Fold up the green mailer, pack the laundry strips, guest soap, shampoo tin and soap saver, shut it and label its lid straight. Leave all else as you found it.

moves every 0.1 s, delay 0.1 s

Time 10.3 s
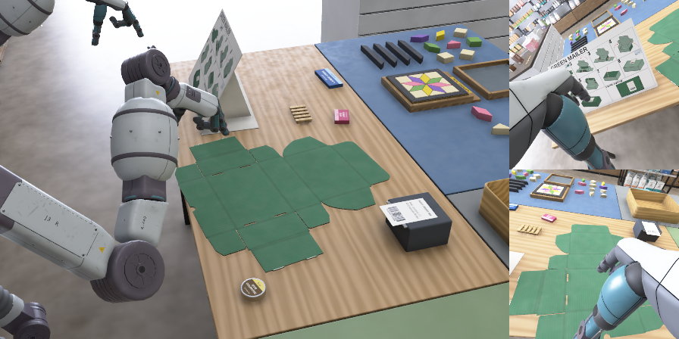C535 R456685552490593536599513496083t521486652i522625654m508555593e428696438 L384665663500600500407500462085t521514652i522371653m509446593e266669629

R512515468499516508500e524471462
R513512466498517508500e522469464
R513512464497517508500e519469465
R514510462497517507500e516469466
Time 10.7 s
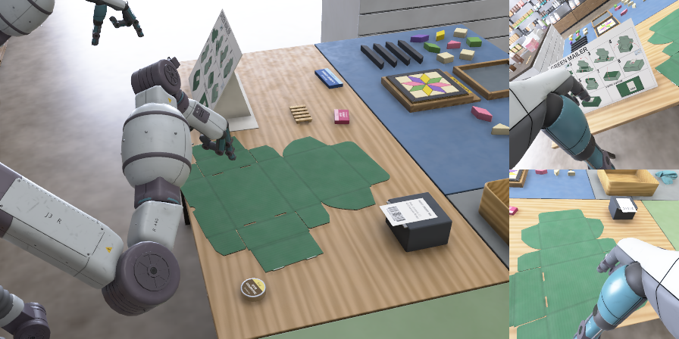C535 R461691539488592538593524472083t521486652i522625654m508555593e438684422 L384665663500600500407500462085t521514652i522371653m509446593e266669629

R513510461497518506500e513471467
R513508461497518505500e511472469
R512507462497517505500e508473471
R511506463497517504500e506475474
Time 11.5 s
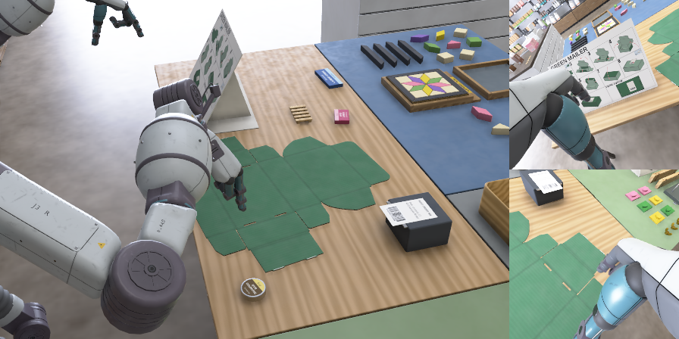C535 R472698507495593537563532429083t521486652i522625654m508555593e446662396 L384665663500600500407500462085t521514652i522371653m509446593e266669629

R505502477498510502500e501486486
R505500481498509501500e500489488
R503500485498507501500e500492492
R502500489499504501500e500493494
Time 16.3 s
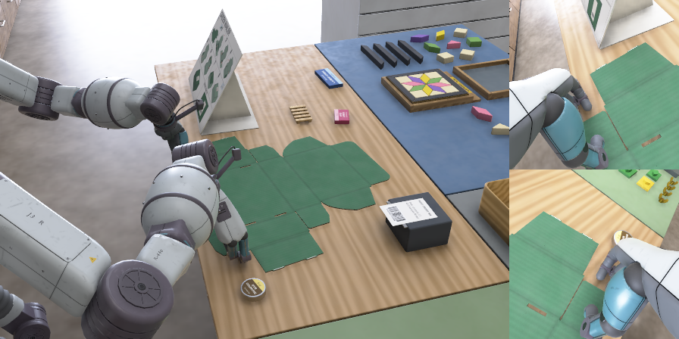C535 R476733495501594534544530415032t524522637i524594637m509554593e441667390 L439733581525594477529470409031t524478637i524407637m508446593e331692616

R495505512 L505505488
R496504512i499501502 L506505488i500498502
R497504508 L504505492
L502505495i500499503
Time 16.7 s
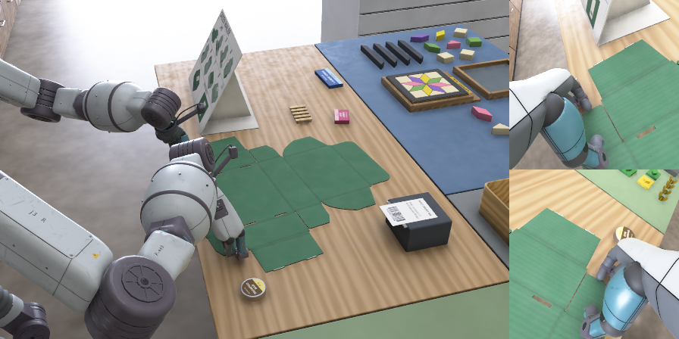C535 R474733499502594533544529415032t524522637i524595637m509554593e442668394 L440733577525594478529471409032t524478637i524406637m508446593e334693614

Li499500503
R499505504502500501500i499498502 Li499501503
hold
R499504503 L501505497
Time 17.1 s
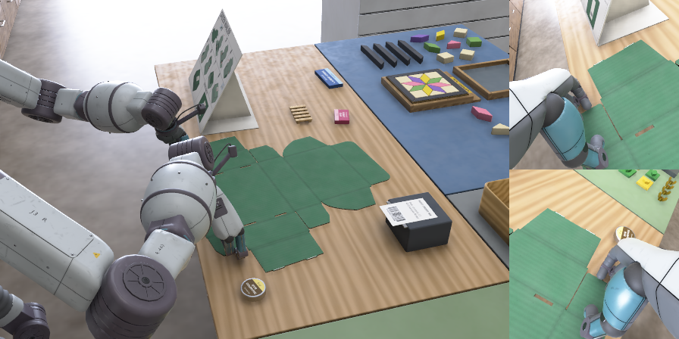C535 R474732499502594533544529415033t524522637i524596638m509554593e442668394 L441733577525595479529472409033t524478637i524404638m508446593e334693613

R499497503i500497502 L502498496i500502502
R499488504 L502489495
R498480505i500495501 L503481494i500504501e508492505
R498475506i501493499 L503476493i500506499e514479514
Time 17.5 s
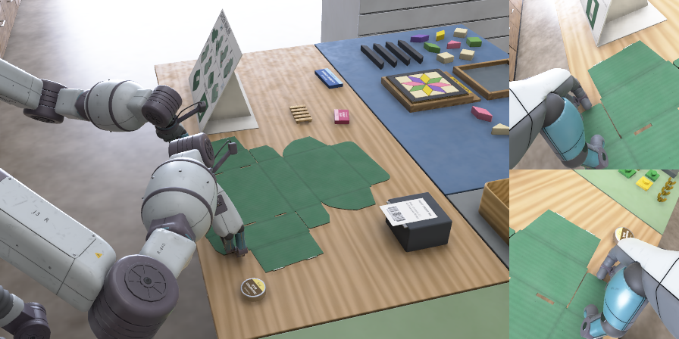C535 R474729500501594533543530415034t524522637i523599641m509554593e442668394 L441730576525594478529471409034t524478637i523400641m508446593e335693613

R496480508i501492498 L503480492i501508498e516476515
R496486510i501491498 L503486491i501509498e515480512
R496490510i501492498 L504489490i501509498e515483510
R496491510i501491498 L504490490i501510498e514484507
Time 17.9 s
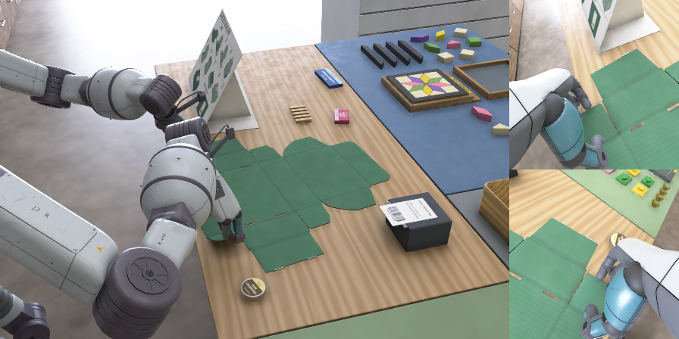C535 R473721502502594534543530415033t524522637i523597640m509554593e444665396 L442722573525594478529471409034t524478637i523401640m508446593e341684619

R497495508i501492498 L503495492i501510497e508491503
R498500505i501493498 L502500495i501509498e503497501
hold
Ri500497500 Li500504500
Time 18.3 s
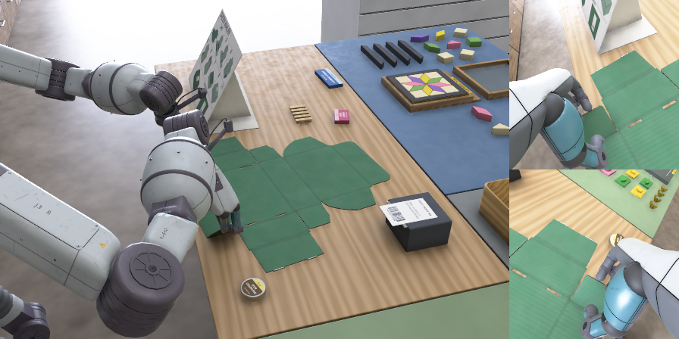C535 R472718504502594534543530415030t523522637i524591636m509554593e445665398 L443719572525594478529471409030t524478637i524409636m508446593e345679622

Li500503501
Ri499499502 Li500502501
R501506497502499501500i499500502 L499506502497500499500i500501502
R504511489505499502500i499500502 L496511509494501499500
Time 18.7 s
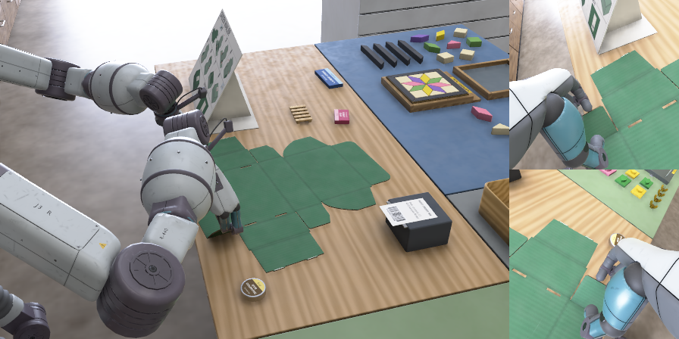C535 R472718504501594534543530415031t523522637i524592637m509554593e445665398 L443719572525594477529470409031t524478637i524409637m508446593e345679622

R506514484507499503500i499500502e490496472 L494514514493502498500i499500502
R507513482507499503500 L493513516493501497500
R506517484509498504500i499500500 L494517515491501496500
R504527488511498505500i500502499 L495526512489502496500i500498500
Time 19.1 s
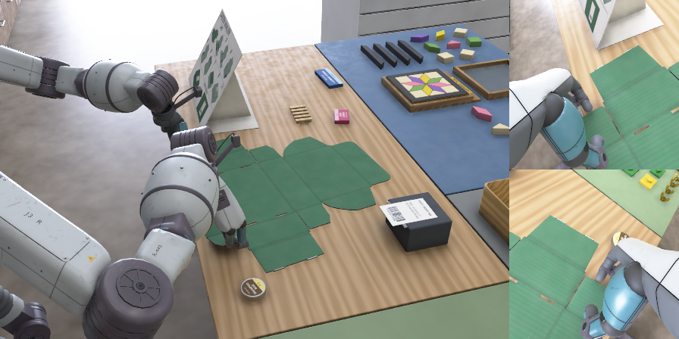C535 R475724498497591542544539419031t524522637i524592639m509554593e442664388 L440724577527591468526461412031t524478637i524408639m508446593e335680626

R500523497512498505500 L497524502487502496500e473501505
R496508509513498505500 L503509490487502495500i500498499e483501503
R494497514513498505500 L505497486487502495500i500498500
R495495510512499506500i500501500 L504495489488502496500i500498500
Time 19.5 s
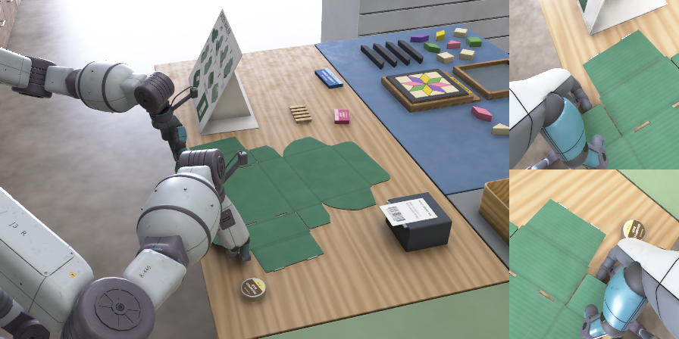C535 R474729499489581557543556429031t524522637i524594638m509554593e436665379 L440730576532582452520444419031t524478637i524407638m508446593e325680628

R496490511510499505500 L505490489490501496500
R494483516507499503500 L506483484493501497500
R491479522505499502500e506498508 L508480478494501498500
R490481526505499502500e508500512 L510483474495501499500
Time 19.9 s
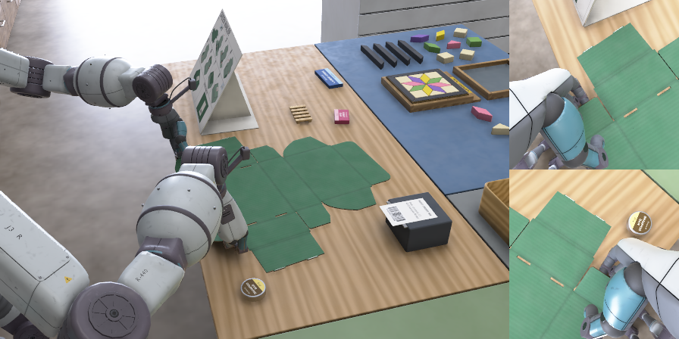C535 R472722503484574565540566436034t524522637i523598638m509555592e435665377 L442723571535574442516435426034t524478637i523402639m508445592e323680628

R489488529506499503500i500496500 L511489471493501498500i500505499
R488494531508499504500i500494500 L512494467491501497500i501507499
R489499530509499504500i500496500 L513500468491501496500m500499503
R489503528510498503500 L513503471491502496500i500501500
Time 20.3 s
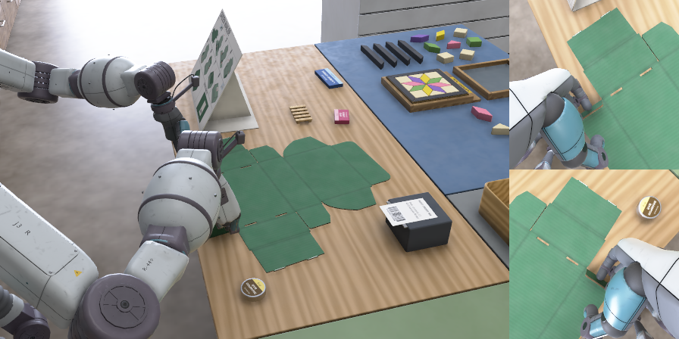C535 R467717515479567571538572442032t524522637i524594638m509554593e437666382 L447718559535567435514428432032t524478637i524406638m508446592e329683625

R489512525508498503500 L510512474492502497500e502512488
R490519522506499502500 L507520478494501498500e500512489
R494519516504500501500 L505521485496500498500m500500499e498511490
R496516509i500501500 L503516492e497508494
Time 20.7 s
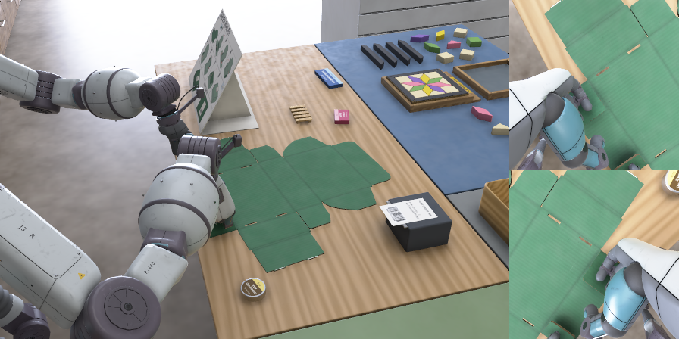C535 R462722526475559577536579451031t523522637i524592638m509554593e436672387 L451723549536559428509421439031t524478637i524407638m508446594e331688619

R502500497500501500500 L499499503500499500500i500499501e498498502
R506483484498501499500i499503500 L494484514501499501500i499497502
R512476472495501498500e505478482 L491477527505499502500i499497501
R514483464490501496500i500502500e506476483 L487483536510499503500
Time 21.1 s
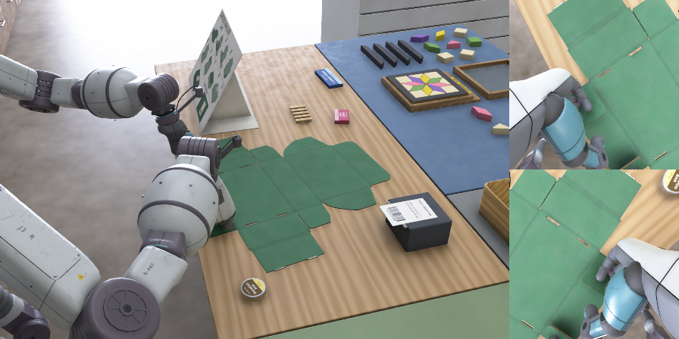C535 R464719522477561576537578449031t523522637i524593638m509554593e435672387 L450720552537561430510422438032t524478637i524406639m508446593e330688620

R523495471488502495500i500501500e508483495 L497494536511499505500
R535500488489502496500 L517500533511499505500
R545504500489501497500 L533503531511498504500
R548506503489501496500 L537505530510498504500
